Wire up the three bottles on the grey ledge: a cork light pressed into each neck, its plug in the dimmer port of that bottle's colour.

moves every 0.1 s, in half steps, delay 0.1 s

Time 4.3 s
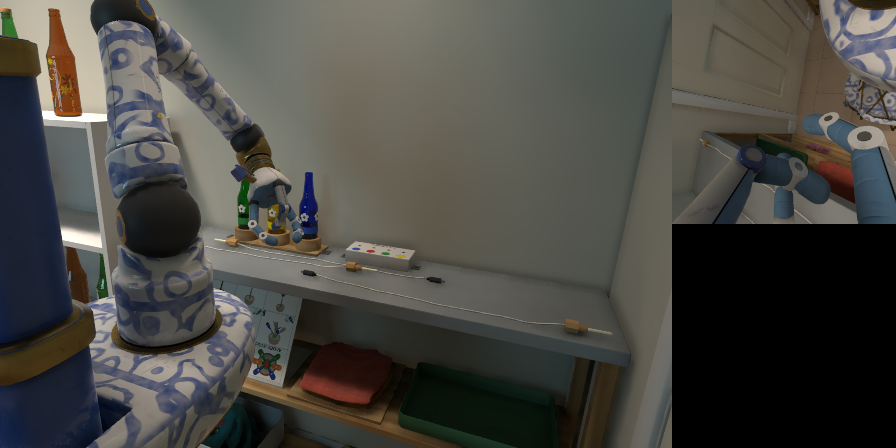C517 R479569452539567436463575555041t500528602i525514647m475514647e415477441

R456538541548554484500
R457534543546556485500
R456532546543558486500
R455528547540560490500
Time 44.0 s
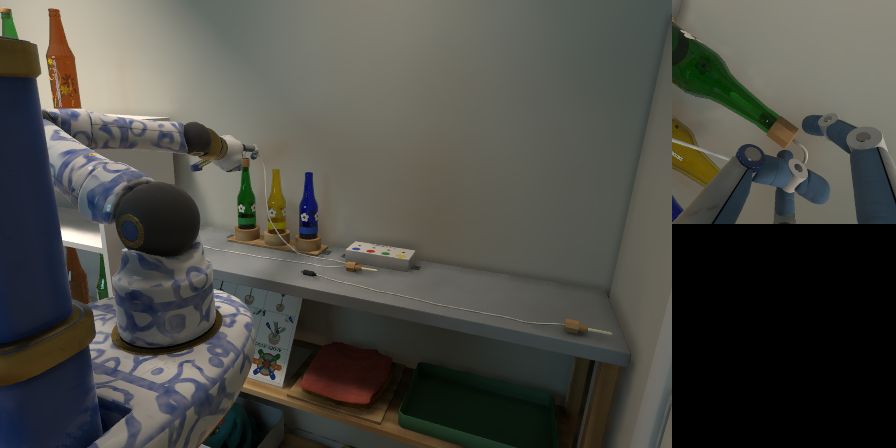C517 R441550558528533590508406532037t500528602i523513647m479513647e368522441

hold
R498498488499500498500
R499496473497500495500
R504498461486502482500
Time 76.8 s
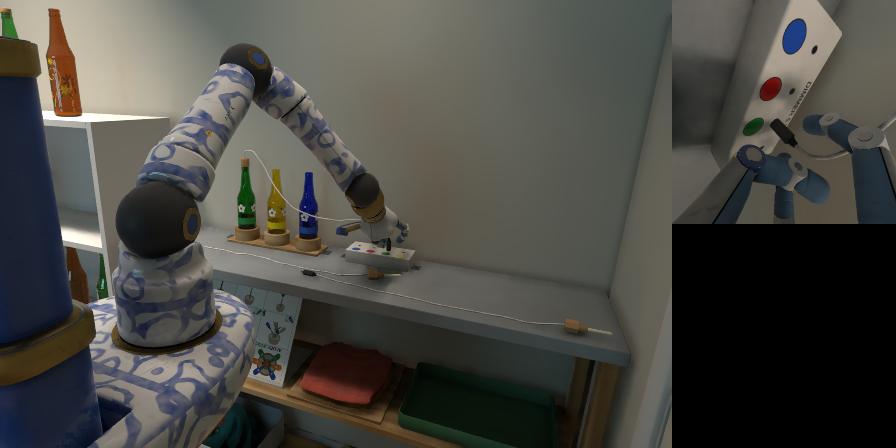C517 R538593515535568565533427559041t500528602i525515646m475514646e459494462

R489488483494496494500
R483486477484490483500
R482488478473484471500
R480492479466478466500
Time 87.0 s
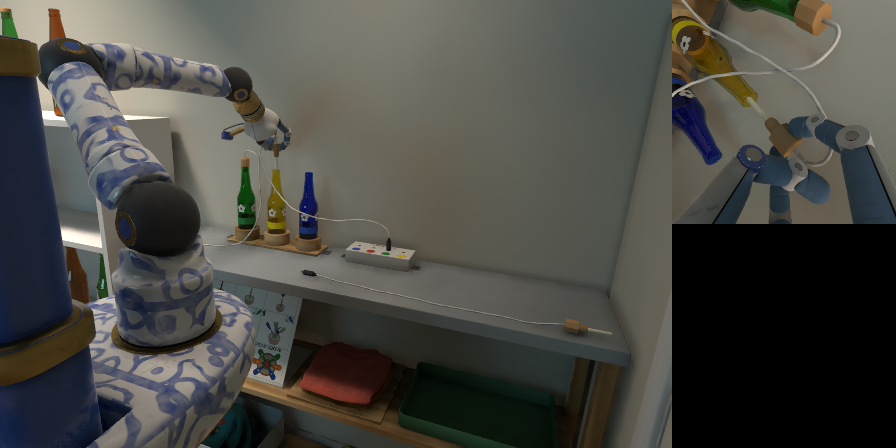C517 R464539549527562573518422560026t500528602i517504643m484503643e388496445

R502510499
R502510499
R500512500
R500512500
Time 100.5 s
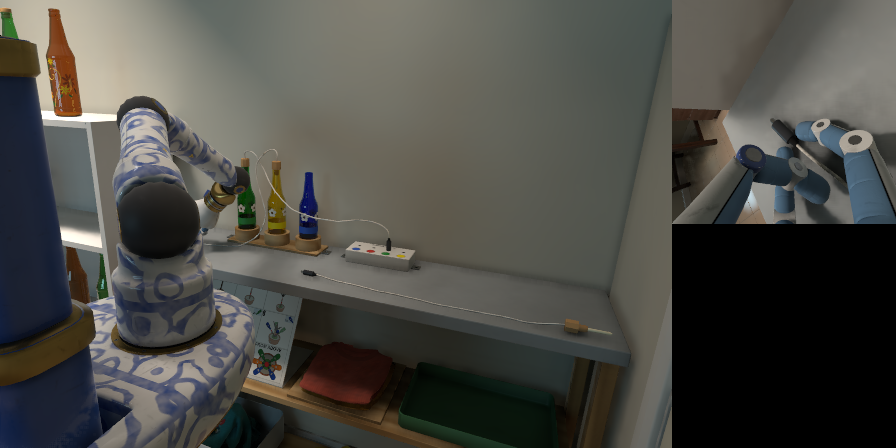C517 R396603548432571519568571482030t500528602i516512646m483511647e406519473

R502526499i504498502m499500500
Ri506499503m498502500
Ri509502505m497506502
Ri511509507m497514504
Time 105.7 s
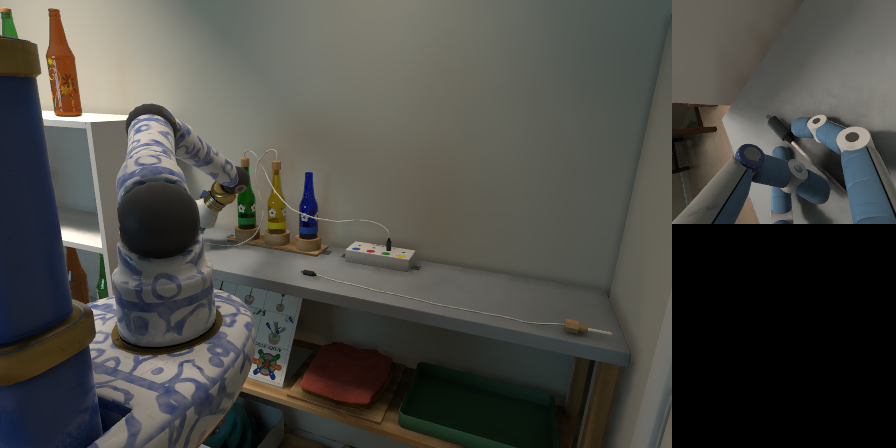C517 R394605549431571512570570488028t500528602i517506645m482506645e409522476

Ri503513504m502513503
Ri503517504m502517503
R496512502i503520504m501519503
R496516502
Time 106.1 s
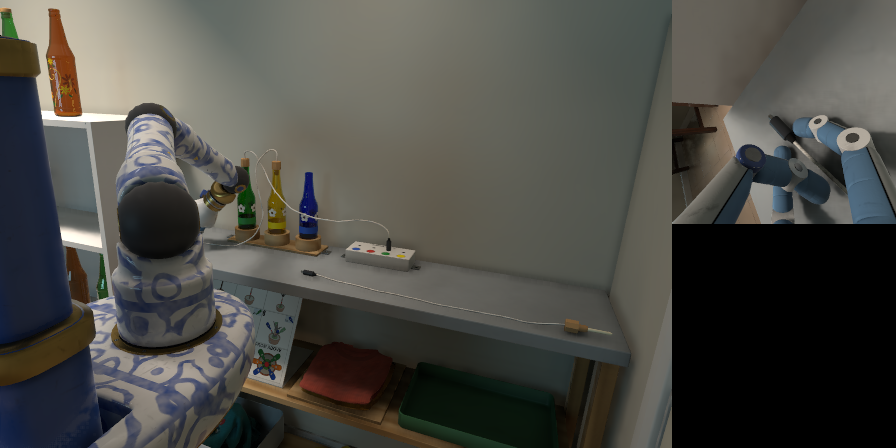C517 R394604549431571512570571488029t500528602i518509646m483509647e409522475

R496518502
hold
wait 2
Ri485491498m515491498
Ri486491499
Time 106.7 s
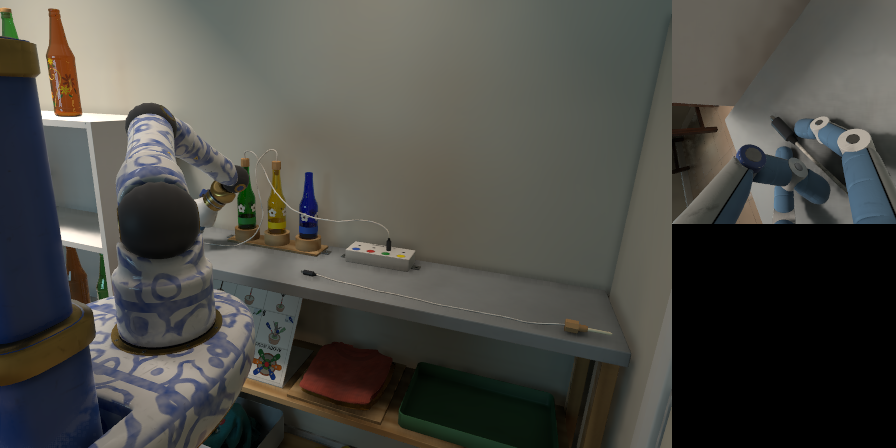C517 R394604549430571512570571488030t500528602i517510647m482510647e409522475

hold
Ri498501502m503501501
Ri497503502m503503501
Ri497502501m504501501
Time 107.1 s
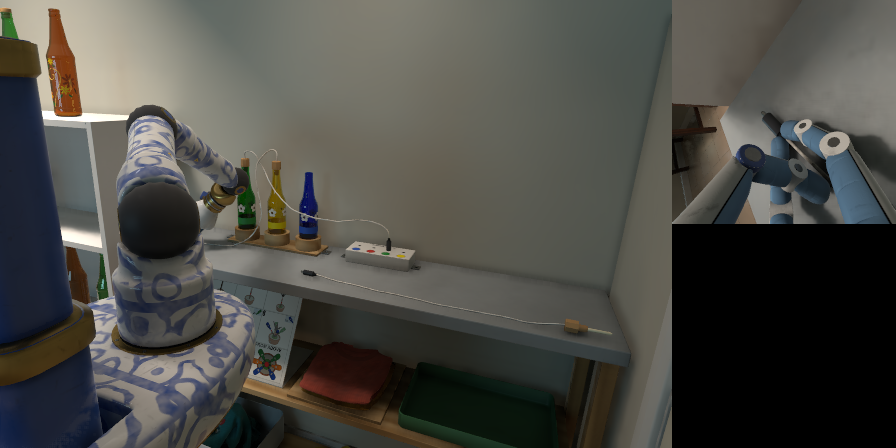C517 R394605550431571512570570488015t500528602i509500647m491500647e409523476

hold
Ri494500499m507499499
Ri492498498m509498498
Ri490497497m510497497
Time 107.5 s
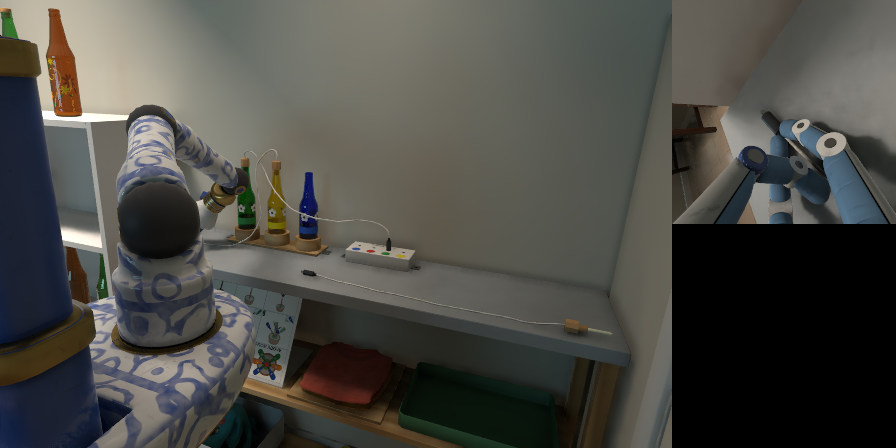C517 R394605550431571512570570488015t500528602i509498648m492499648e409523476

Ri489497497m511497497
Ri488497496m512498496
R497504499m512498496
Ri490499496m509499496
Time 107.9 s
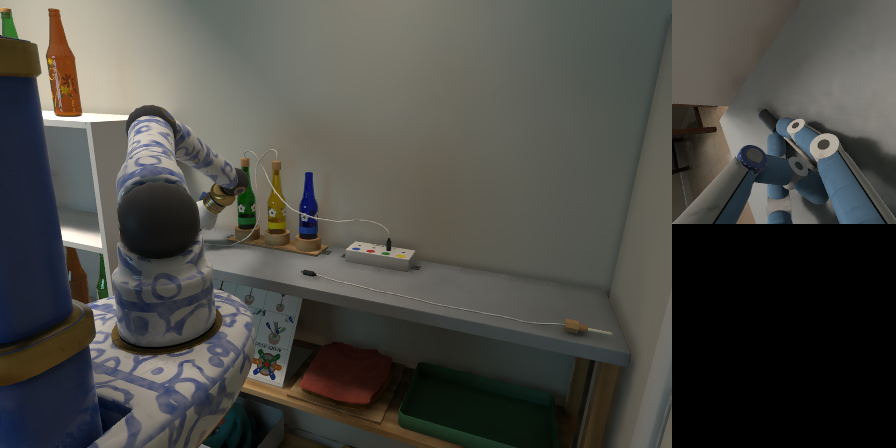C517 R394606550431571512570570488015t500528602i509495649m492495649e409523476

Ri503521500m496521500
Ri501527500m499527500
Ri501527499m499527499
Ri500526497m499527497
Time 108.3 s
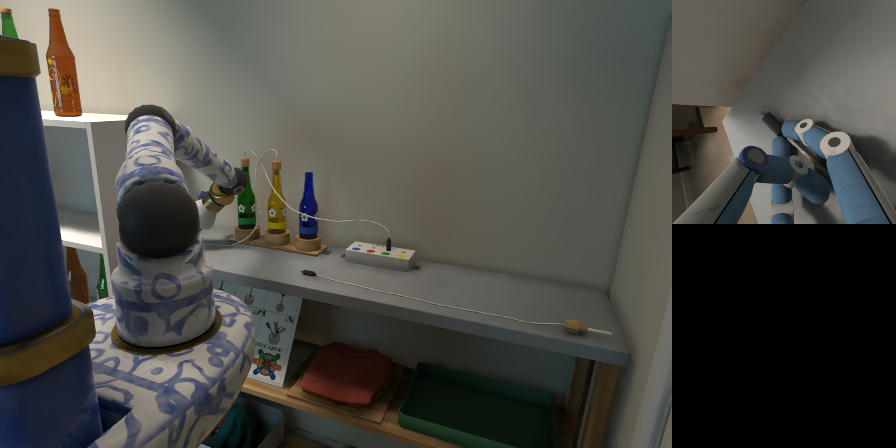C517 R392605550430571512570571489016t500528602i510503647m492503647e408523476

Ri493521494m503522495
Ri488515493m508516494
hold
hold
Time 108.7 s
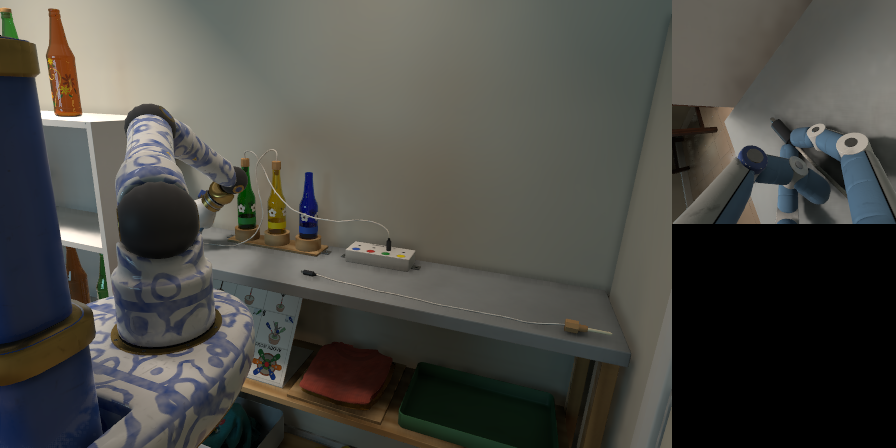C517 R392604550430571512570571489021t500528602i509511642m491511642e408522475

hold
hold
hold
R504498500
R504482498
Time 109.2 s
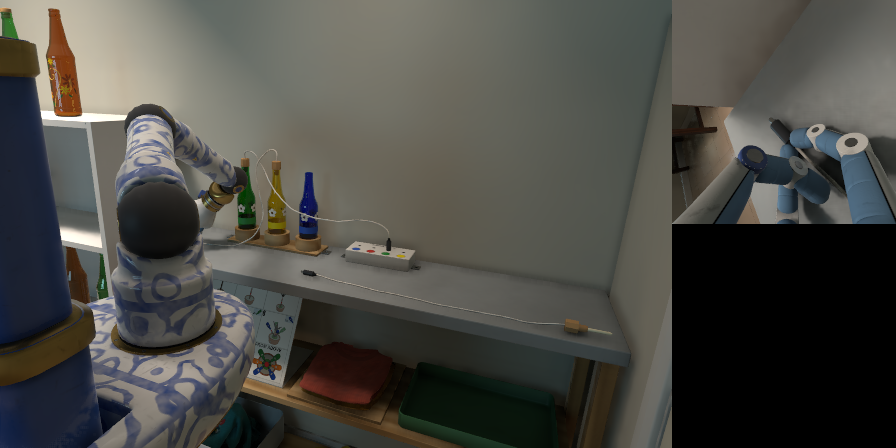C517 R392604550430571512570571489021t500528602i509511642m491511642e408522475

R502476499500500500500m508485500
R502478499i489504495m504475500
R502486499i491499494m506476498
Ri497501497m501490499e495502498
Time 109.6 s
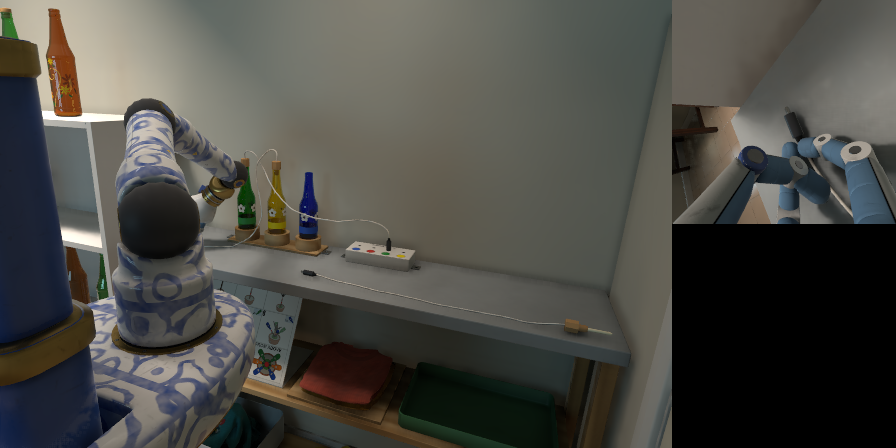C517 R393600549431571512570570488024t500528602i501522640m493506644e409519474

Ri500501499m501498500
Rm500500501
hold
hold
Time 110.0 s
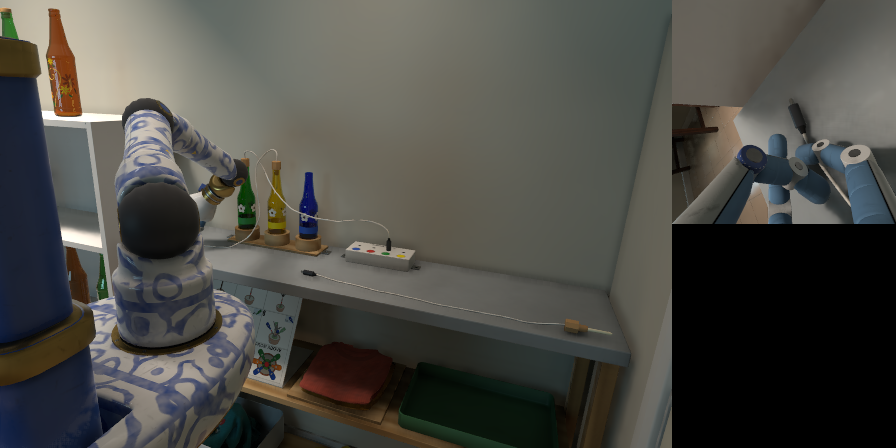C517 R393600549431571512570570488023t500528602i498523637m495496644e408519474

Ri514489508m491508503
Ri520487509m488513503
Rm489513502
Ri509496503m493508501
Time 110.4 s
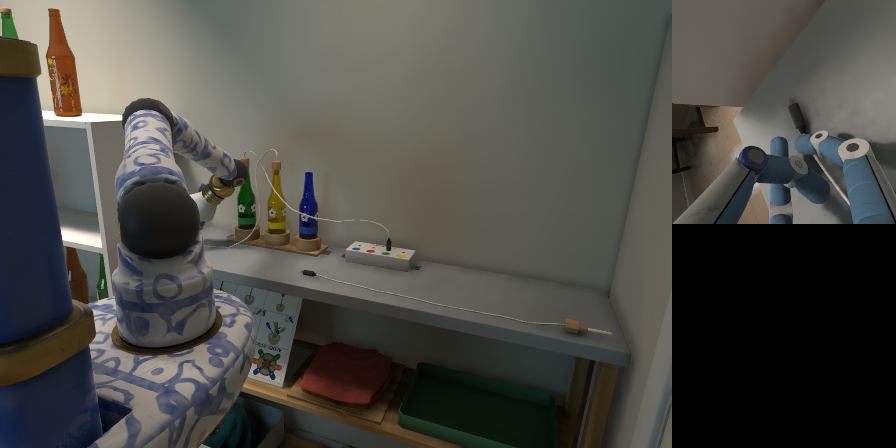C517 R393600549431571512570570488021t500528602i509515644m489502646e408519474

Rm496504500
hold
hold
hold
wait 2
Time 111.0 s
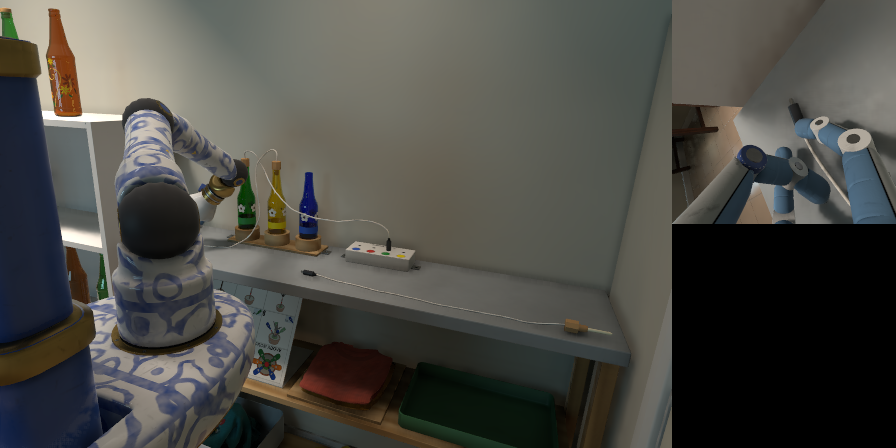C517 R393600549431571512570570488030t500528602i518510647m482510647e408519474

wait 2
R500500500500506500500
R501502502500512500500
R499502503500522500500
R498504505500530500500
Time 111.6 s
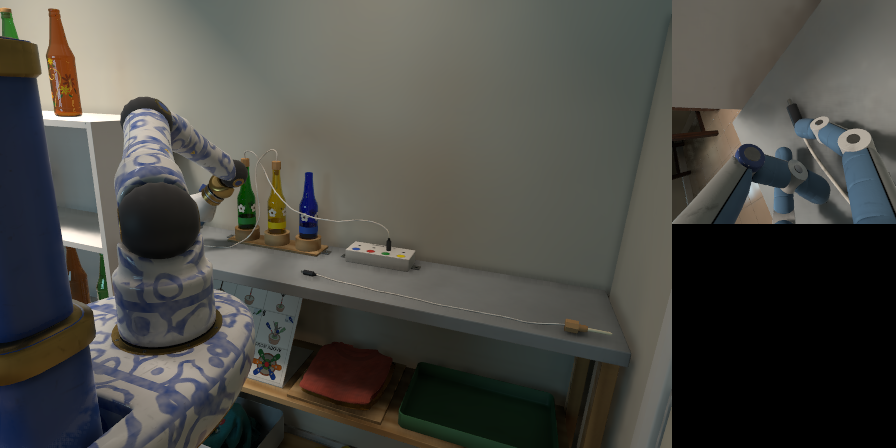C517 R393600550431571515570570485030t500528602i518510647m482510647e407519474

R498506505500536500500
R497508506500536500500
R497512504500528500500e475490482
R499516503499518498500
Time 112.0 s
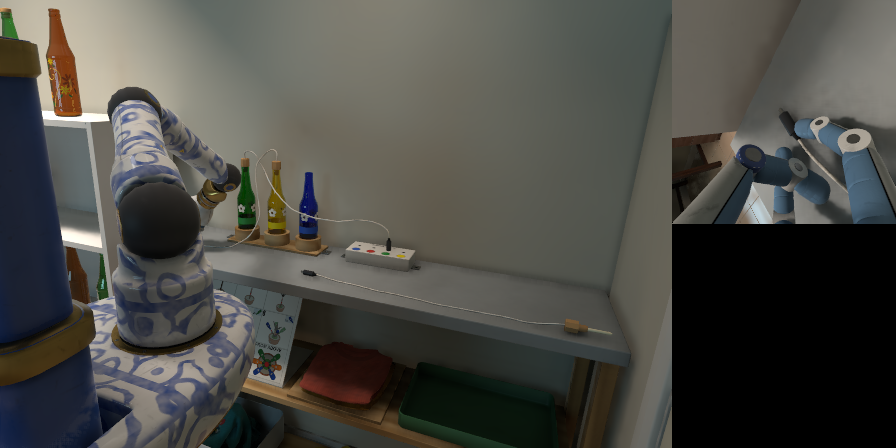C517 R393602551437571532563571468030t500528602i518510647m482510647e402514469

R498520501499510498500
R498520501
R500516500
Ri502506501m500505501
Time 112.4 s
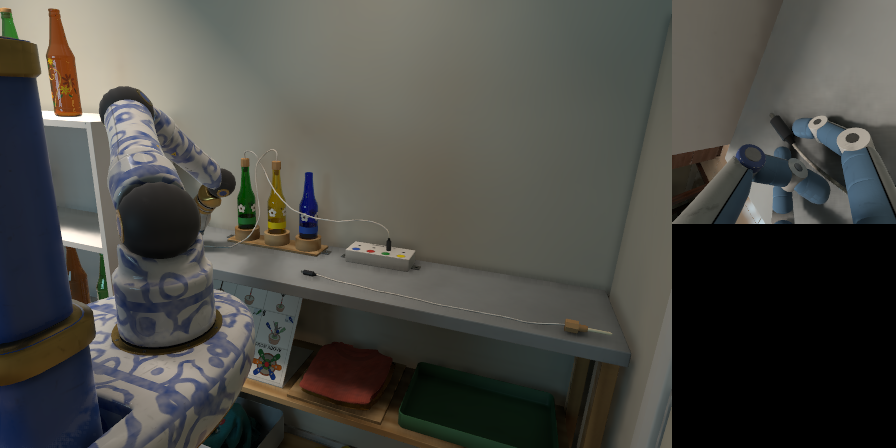C517 R393604552439571536561570464028t500528602i517507646m482508646e400514468

Ri504510503m500510503
Ri505515504m500514504
R498508501i506519504m499518504
R498502501500500500500i507521505m498520504
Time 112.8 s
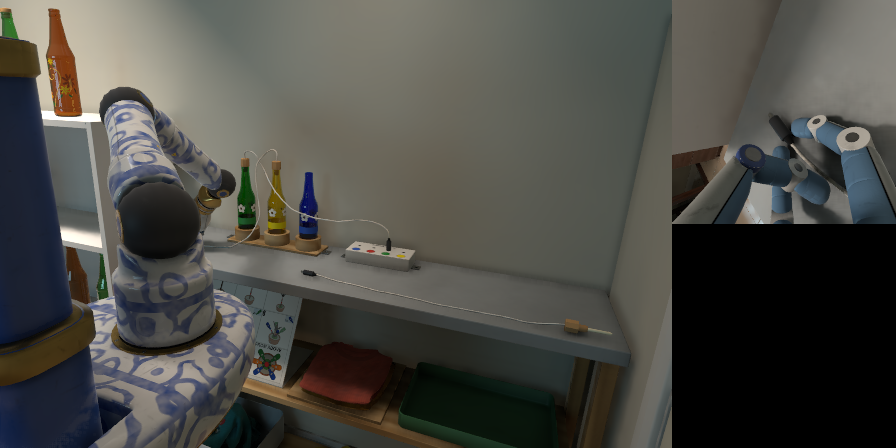C517 R393604552439571536561571464028t500528602i517507646m483507646e400514468

R497498499
R496502497
R496508497
R499516498
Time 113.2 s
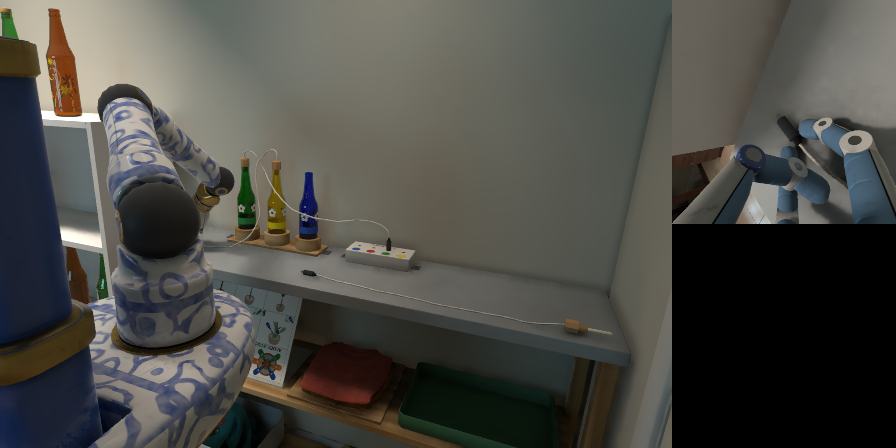C517 R392602552439570537560571464033t500528602i519515648m485515648e400513468

R499524498
R499528498
R498528501i499495498m496494499
R498526501i498494497m493493498
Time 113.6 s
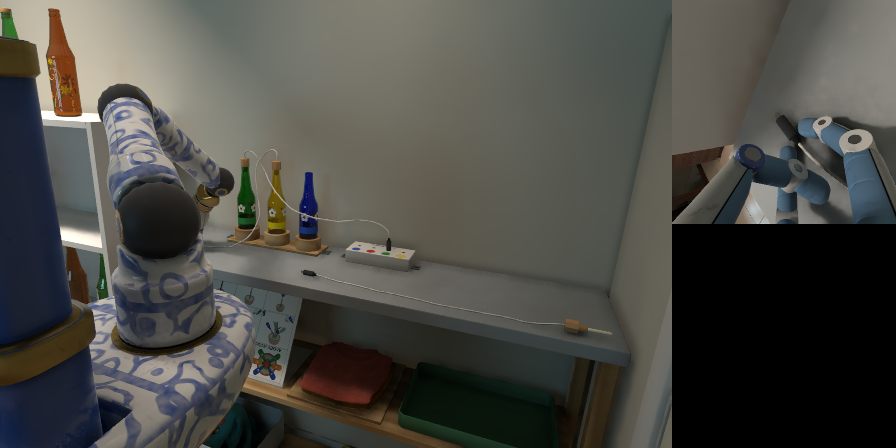C517 R392603551439570537560571464032t500528602i519513648m485513647e400513468

Ri497496497m491494498
R494512501i498503499m489501500
Ri500511503m490509504
R497504499i502518505m494517506
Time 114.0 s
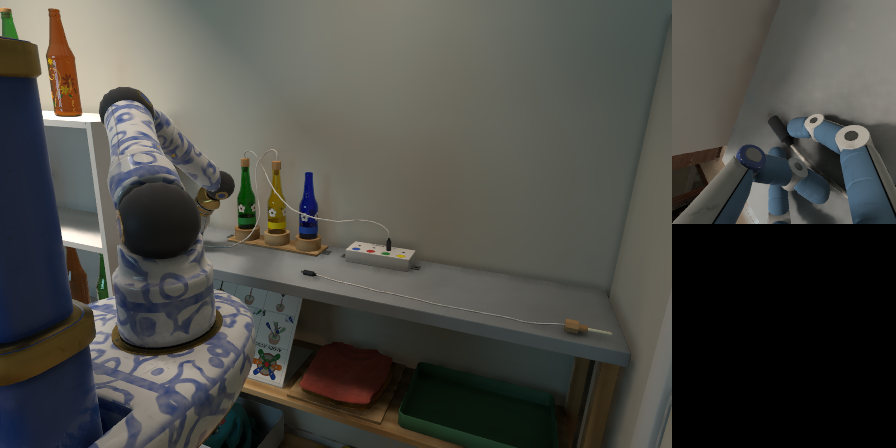C517 R392605552440571537561571464028t500528602i516503643m479503643e400515468

R496494497
R499486498e494494494
R504486500i503504502m507505501
R506490503i505499502m512501499
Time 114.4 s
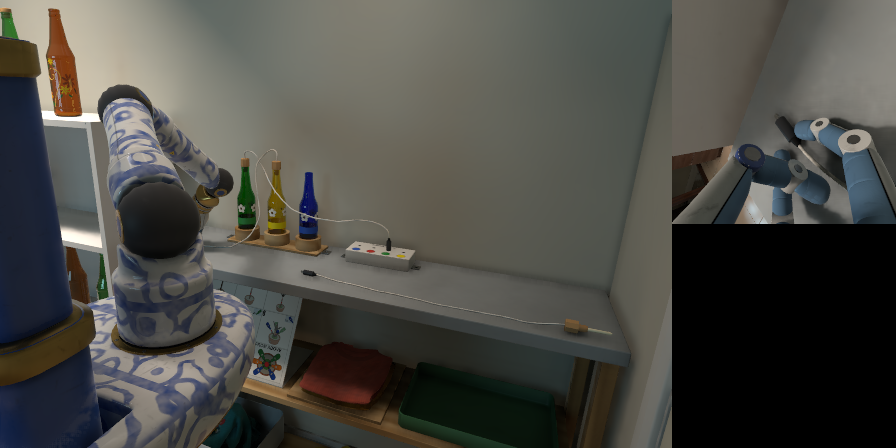C517 R391603552439571537561571464034t500528602i516513646m477512647e400513468

R506500503i506493501m517496497
R503512501i501496499m505496498
R499518498i498498498m497497499
Ri497500499m493499501
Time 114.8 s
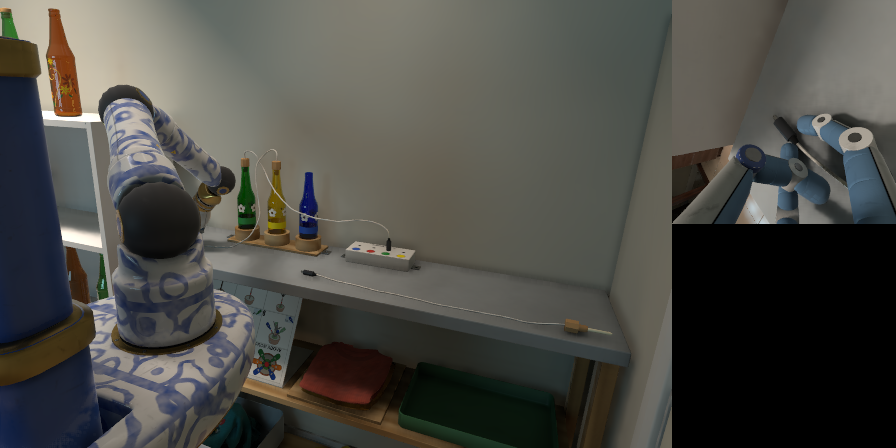C517 R392603552439571536561571464029t500528602i521510648m490512646e400514468

R500506500i496503499m488500501
R500504500i495506500m484502502
Ri495509501m483505503
R500500500i496511502m486508503
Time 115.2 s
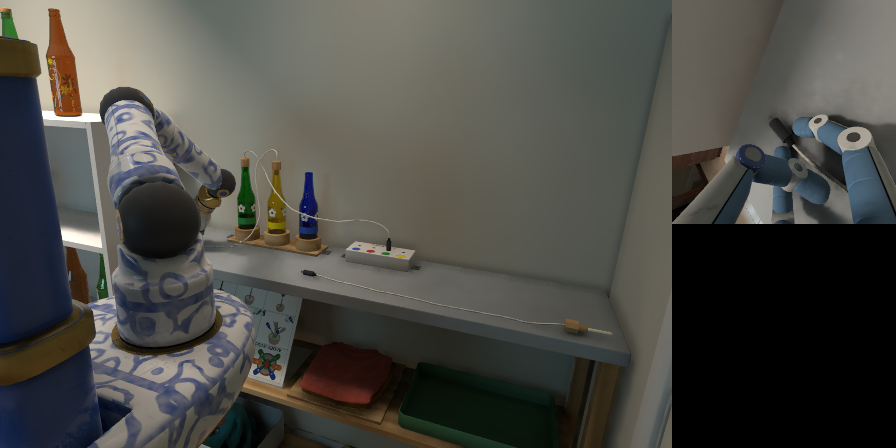C517 R392604552439571536561571464030t500528602i518508646m480508646e401514468

Ri498512502m495510503
Ri502512503m505511503
hold
Ri504498500m510500499
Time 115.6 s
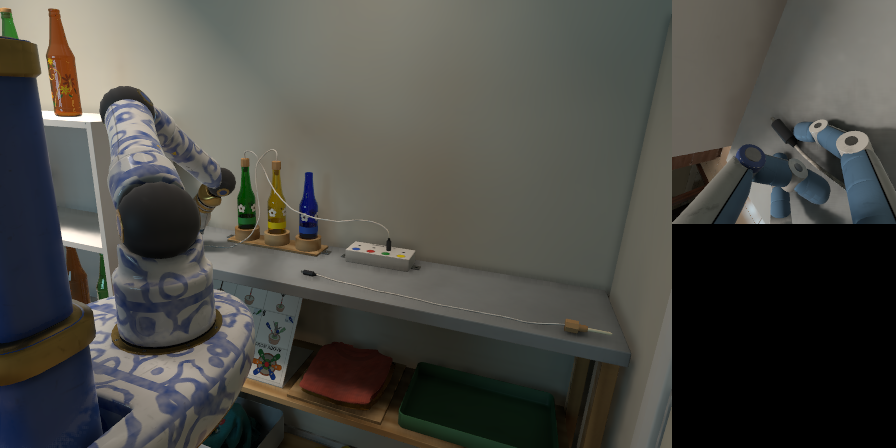C517 R392603553439571536561571464035t500528602i515512647m473511648e401514468

Ri505496499m514499497
R503510501i507495498
R502508499i508498499m509501498
R502510499499500498500i506501500
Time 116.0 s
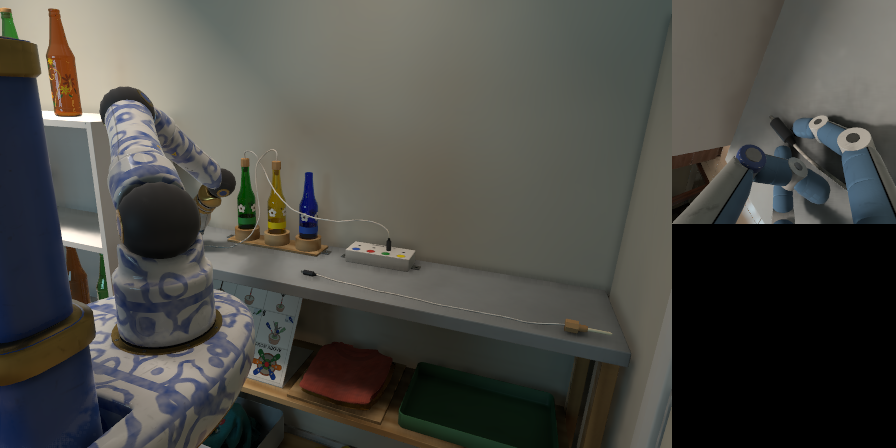C517 R392604552439571536561571464028t500528602i519508646m485508646e401514469

R500516500i499504501
R501516502i495509503
Ri490514504
Ri486519503
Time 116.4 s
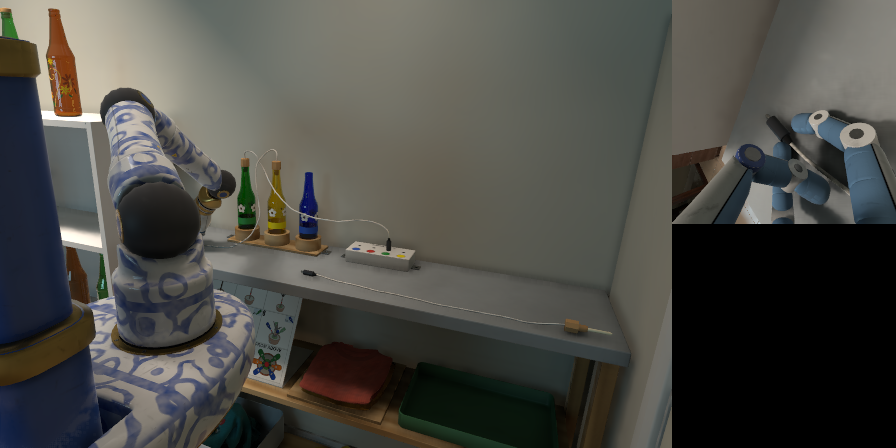C517 R393605552440571536561570464025t500528602i521504644m488504644e401515469

Ri489520503
Ri495524503
R496516497i503529503m500504501
hold
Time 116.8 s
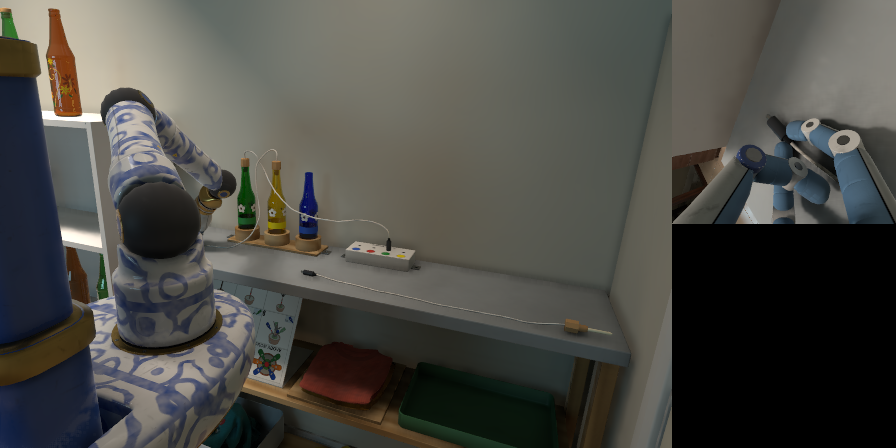C517 R393605553440571537561570464019t500528602i512505646m489506644e401515469

R496516497
R496506497
R498496496
R500490496i508505500
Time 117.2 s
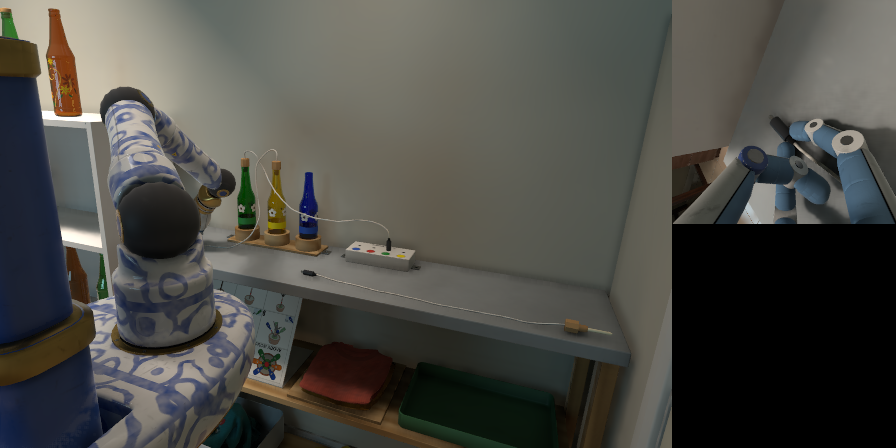C517 R392604553440571537561571464023t500528602i513509646m490509645e401514469

R501488497i512503500
Ri517497499
Ri506497499
R500498500i497498500
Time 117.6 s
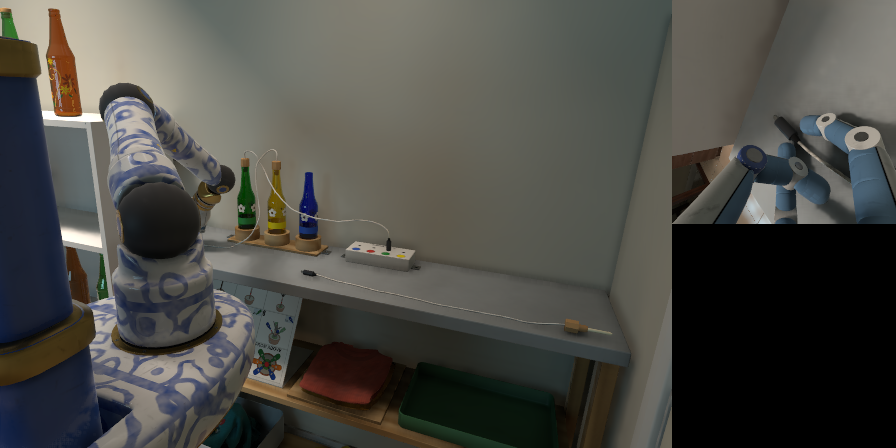C517 R393602552440571536561570463031t500528602i525512646m489509645e401513468

R500500500i492499500
hold
R500504500i496499500
R499500498
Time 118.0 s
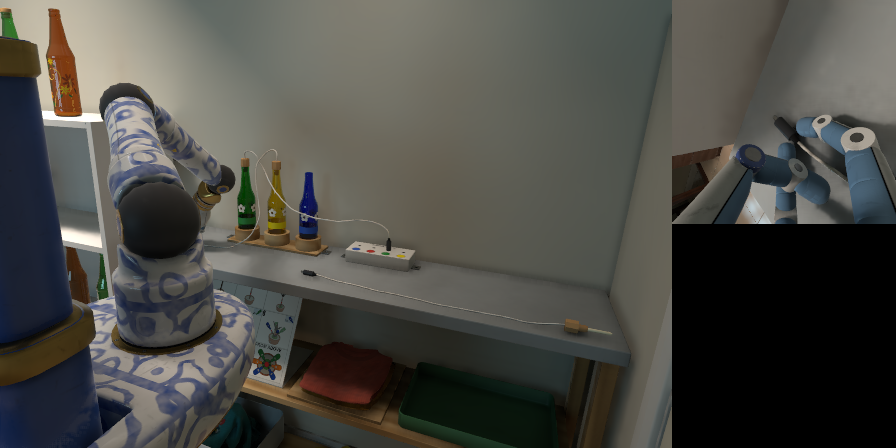C517 R393602552440571536561570463027t500528602i519511646m489509645e401513468

R499490498
R500486500
hold
hold
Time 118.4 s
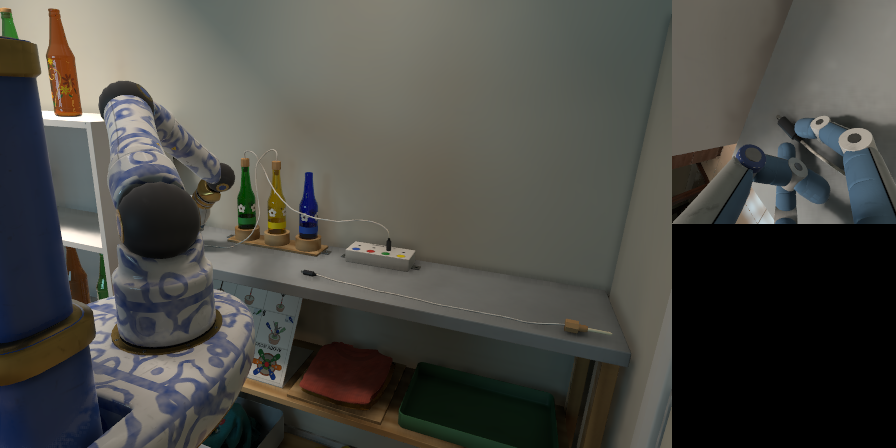C517 R392601552440571536561570463026t500528602i518510646m489509645e401512467

hold
R500500500501500502500m493501502
hold
hold
hold
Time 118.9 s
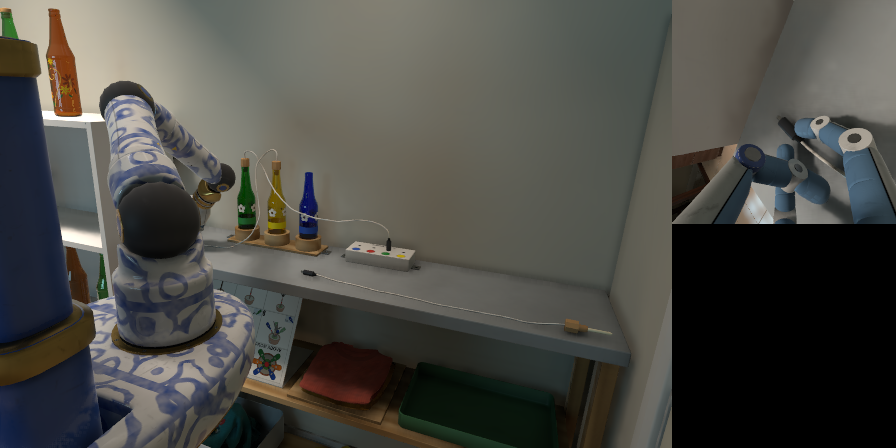C517 R392601552439571536561571464029t500528602i518510646m485510646e401512467

hold
hold
Rm499500500
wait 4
R500510500
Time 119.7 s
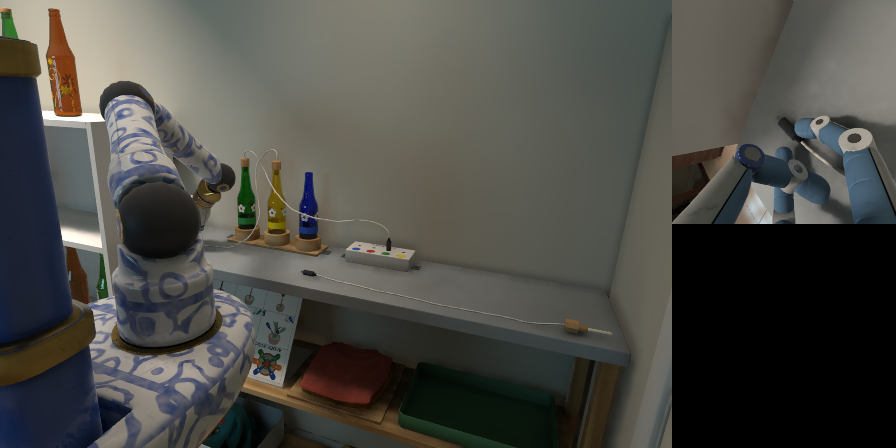C517 R392601552439571536561571464030t500528602i518510646m482510647e401512467

R500520500
R500526500
R502522499
R502514499i500502501m500502500
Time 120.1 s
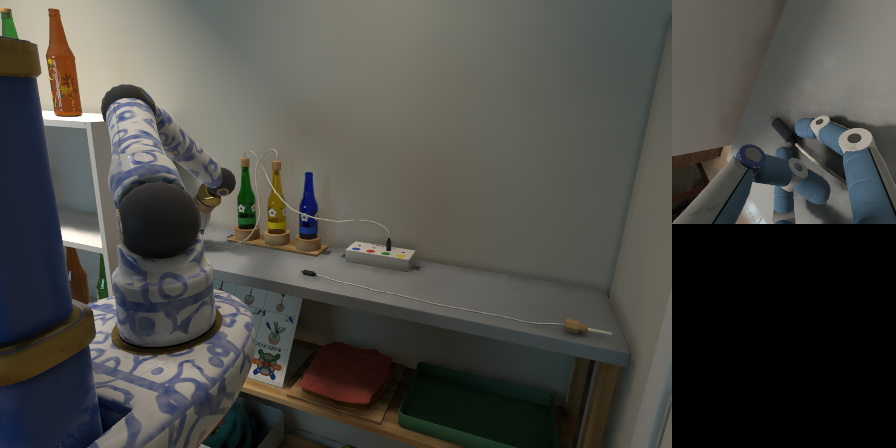C517 R392604552439571536561571464029t500528602i518509646m482509646e402514469

R498510501499500498500i501506502m500507501
Ri502512503m500512502
Ri502516504m500516503
Ri490505502m512506502
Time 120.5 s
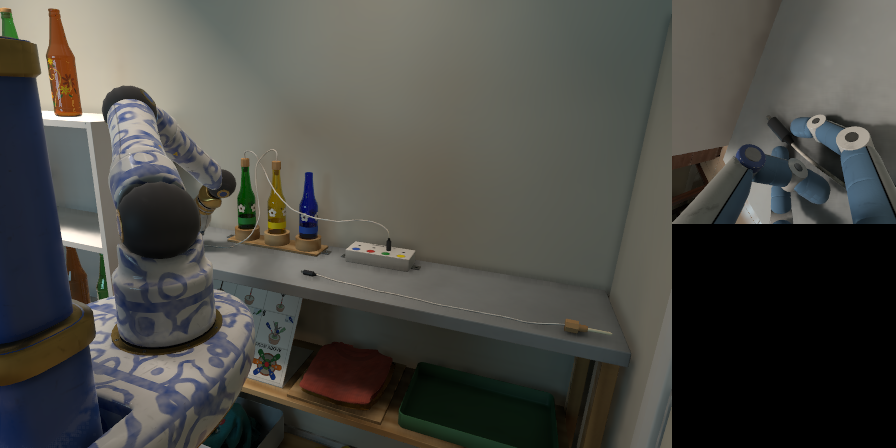C517 R393604552440571536561571464028t500528602i517506645m482506645e402514469

R500512500i479495494m522496493
hold
Ri490499497m510500497
Ri493504499m508505499
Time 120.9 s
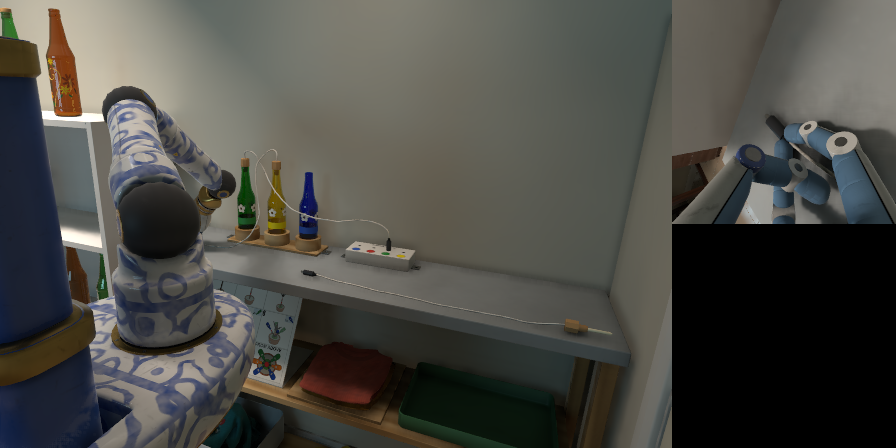C517 R393605552440571536561570464015t500528602i508503645m491504645e402514469

Rm507505499
Ri494504499m506505499
hold
hold
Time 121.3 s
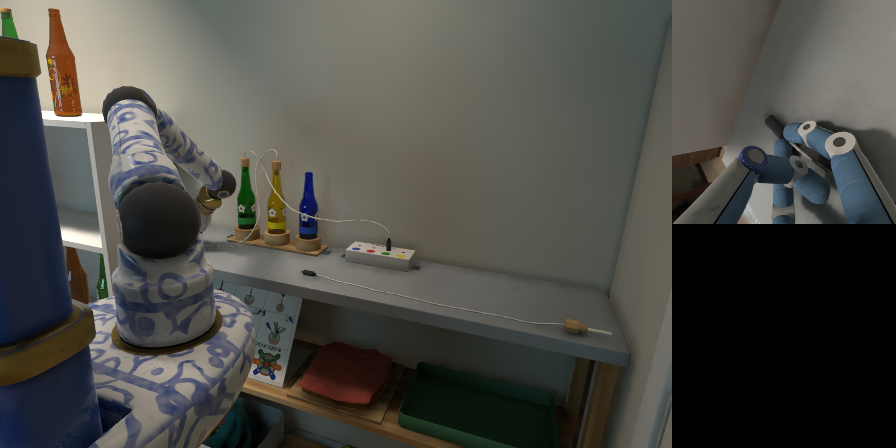C517 R393605552440571536561570464015t500528602i509503646m492504645e402514469

hold
Ri485493489m515493489
Ri484493488m516492489
Ri484494489m515493489
Ri486498491m514497491
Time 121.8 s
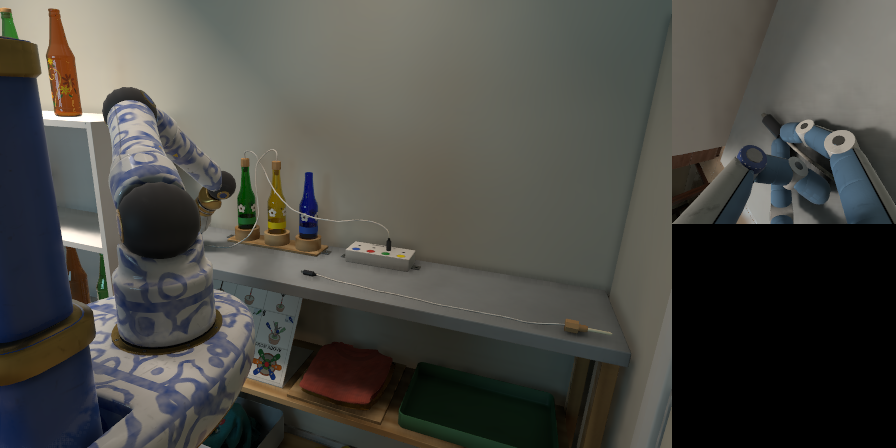C517 R393606552440571536561570463014t500528602i508499643m492500643e402514469

Ri486500493m514499492
hold
hold
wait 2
R505490497
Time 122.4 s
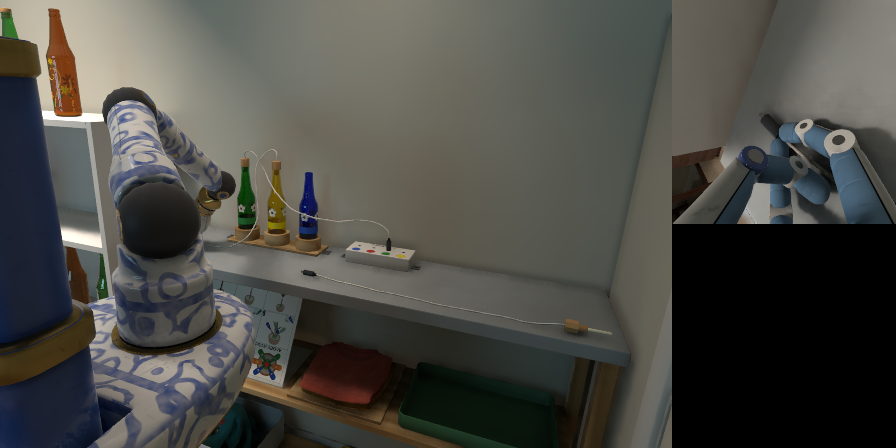C517 R392606552440571536561570464014t500528602i508499643m492500643e402515469

R517478493504498498500
R539468484510494490500e500474487
R559464475519488481500e499466480
R573468471527482474500e499462476
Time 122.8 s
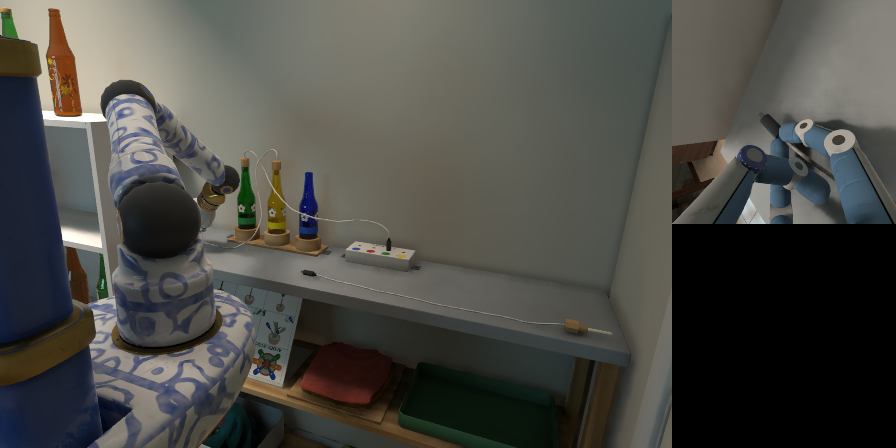C517 R398601550442572538565569469014t500528602i508499643m492500643e402511467

R580472467529478469500e501464477
R585476464529478464500e501466477
R590478461529478464500e503470480
R595478461527476465500e508474485
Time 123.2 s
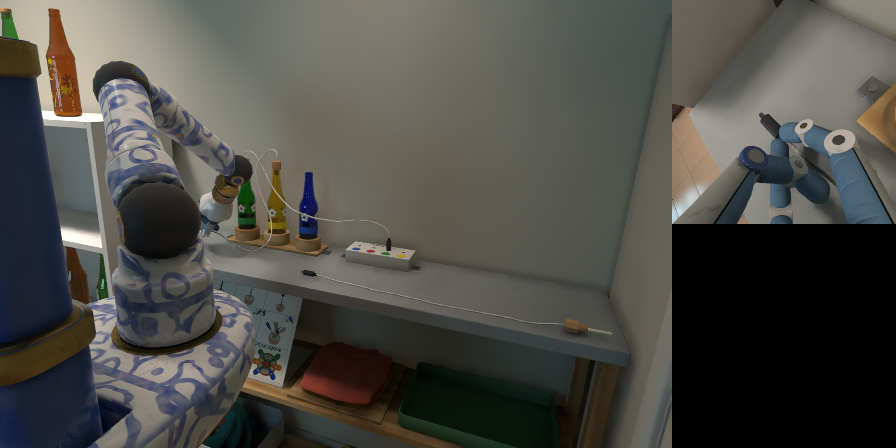C517 R416595543453575546583556494014t500528602i508499643m492500643e402503462

R597480460522476465500e513478491
R599482461519478467500e518482495
R599484461517480468500e520486499
R601482460517480468500e523488501
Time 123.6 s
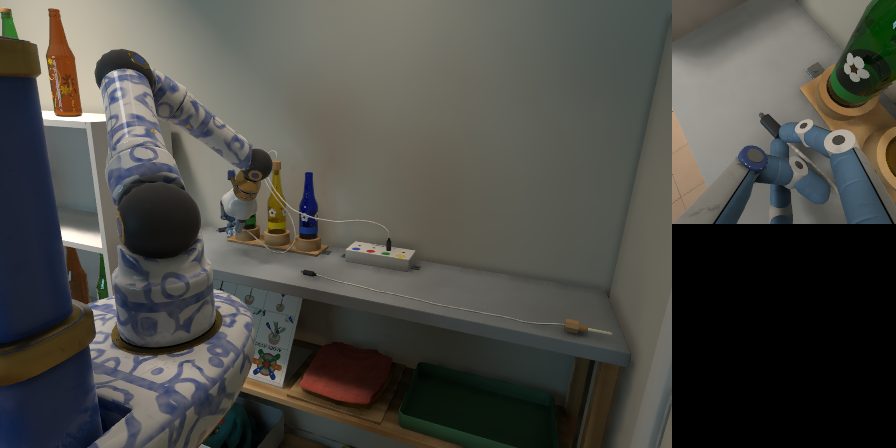C517 R436592534463577551593534516014t500528602i508499643m492500643e405498460

R600482463515480469500e528490506
R600486463514482470500e532494510
R601486465515482472500e534498514
R601484465515482472500e538500516
